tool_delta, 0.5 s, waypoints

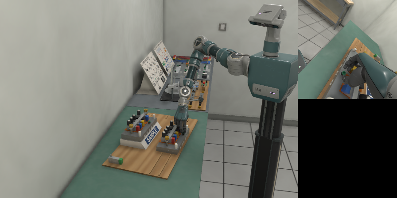R 197 883 1676, 1 100 1, -26 1 -96, 19, tips 15 30 124, 24 64 126, 6 64 126, -10 40 62, -21 39 56. Base. Camera 959, 0 38 93, 100 1 0

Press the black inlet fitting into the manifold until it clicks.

R501500508500500500502t500498500i500501500m500501500r500499503l500500503 B500500501
